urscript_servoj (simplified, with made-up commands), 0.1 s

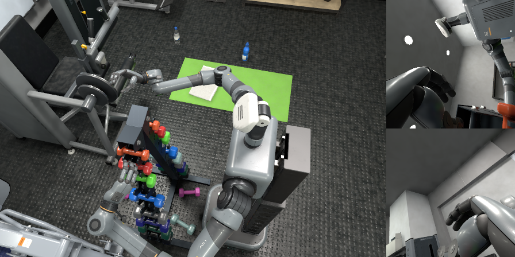R joints 36 61 -38 90 38 34 87, 683 -202 1269, 28 96 3, 67 -22 71, 40, tips 17 18 124, 26 75 125, 6 76 125, -15 75 121. L joints 31 68 -31 91 0 81 41, 502 177 1262, 24 -96 -17, 66 29 -69, 40, tips 17 -19 123, 26 -75 125, 6 -75 124, -15 -76 121. Torso joints 721. Base. Camera 129 503 2234, 15 -49 -86, -97 -22 -4
right: servoj([0.6241, 1.0669, -0.6636, 1.5640, 0.6705, 0.5868, 1.5218])
right: rq_move(148)
right: set_thumb([0.017, 0.018, 0.124])
right: set_index([0.026, 0.075, 0.125])
right: set_middle([0.006, 0.076, 0.125])
right: set_ring([-0.015, 0.075, 0.121])
left: servoj([0.5387, 1.1877, -0.5380, 1.5962, -0.0086, 1.4218, 0.7183])
left: rq_move(150)
left: set_thumb([0.017, -0.019, 0.123])
left: set_index([0.026, -0.075, 0.125])
left: set_middle([0.006, -0.075, 0.124])
left: set_ring([-0.015, -0.076, 0.121])
set_torso([0.721])
set_base([0.000, 0.000, 0.0000])

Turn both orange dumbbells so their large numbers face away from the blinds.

right: servoj([0.6034, 1.0467, -0.6759, 1.5360, 0.6106, 0.7426, 1.4534])
right: rq_move(149)
right: set_thumb([0.017, 0.019, 0.124])
right: set_ring([-0.016, 0.076, 0.121])
left: servoj([0.5403, 1.1456, -0.5790, 1.5707, 0.0474, 1.4117, 0.8035])
left: rq_move(149)
left: set_index([0.026, -0.076, 0.125])
left: set_ring([-0.015, -0.075, 0.121])
set_base([0.000, 0.000, -0.0001])
